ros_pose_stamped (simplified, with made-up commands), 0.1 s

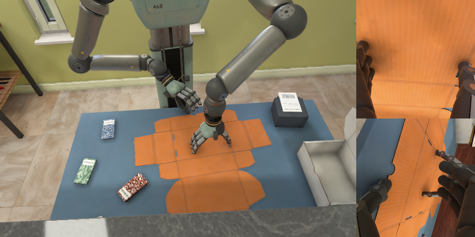R 307 30 53, 66 52 -53, 42 33 85, 72, tips 0 -47 145, 23 42 146, 0 42 146, -23 42 146. L 485 79 16, 0 -1 -100, 0 100 -1, 126, tips 0 77 144, 23 -75 146, 0 -75 146, -23 -74 146. Base. Camera 1023 -93 858, -64 5 -77, 15 99 -6
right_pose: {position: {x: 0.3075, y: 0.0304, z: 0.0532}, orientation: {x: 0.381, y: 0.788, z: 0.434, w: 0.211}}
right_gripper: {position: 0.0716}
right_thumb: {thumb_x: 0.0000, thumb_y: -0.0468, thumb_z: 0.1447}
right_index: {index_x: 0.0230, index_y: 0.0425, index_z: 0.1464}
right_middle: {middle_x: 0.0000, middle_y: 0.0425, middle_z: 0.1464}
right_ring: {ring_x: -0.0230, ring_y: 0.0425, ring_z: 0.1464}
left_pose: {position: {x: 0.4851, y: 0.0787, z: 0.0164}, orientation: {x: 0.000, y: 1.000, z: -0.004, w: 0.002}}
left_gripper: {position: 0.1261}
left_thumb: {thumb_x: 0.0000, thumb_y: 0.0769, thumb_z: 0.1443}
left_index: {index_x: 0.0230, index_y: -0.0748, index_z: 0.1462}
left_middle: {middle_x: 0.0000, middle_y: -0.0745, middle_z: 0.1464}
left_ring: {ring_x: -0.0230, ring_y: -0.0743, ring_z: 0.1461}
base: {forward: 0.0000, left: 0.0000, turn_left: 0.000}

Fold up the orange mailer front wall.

right_pose: {position: {x: 0.3192, y: 0.0289, z: 0.0614}, orientation: {x: 0.380, y: 0.786, z: 0.436, w: 0.216}}
right_gripper: {position: 0.0599}
right_thumb: {thumb_x: 0.0000, thumb_y: -0.0450, thumb_z: 0.1450}
right_index: {index_x: 0.0230, index_y: 0.0426, index_z: 0.1464}
right_middle: {middle_x: 0.0000, middle_y: 0.0426, middle_z: 0.1464}
right_ring: {ring_x: -0.0230, ring_y: 0.0426, ring_z: 0.1464}
left_pose: {position: {x: 0.4833, y: 0.0794, z: -0.0017}, orientation: {x: -0.001, y: 1.000, z: -0.002, w: -0.001}}
left_gripper: {position: 0.1190}
left_thumb: {thumb_x: 0.0000, thumb_y: 0.0619, thumb_z: 0.1503}
left_index: {index_x: 0.0230, index_y: -0.0707, index_z: 0.1477}
left_middle: {middle_x: 0.0000, middle_y: -0.0716, middle_z: 0.1476}
left_ring: {ring_x: -0.0230, ring_y: -0.0714, ring_z: 0.1467}
base: {forward: 0.0001, left: 0.0000, turn_left: 0.000}
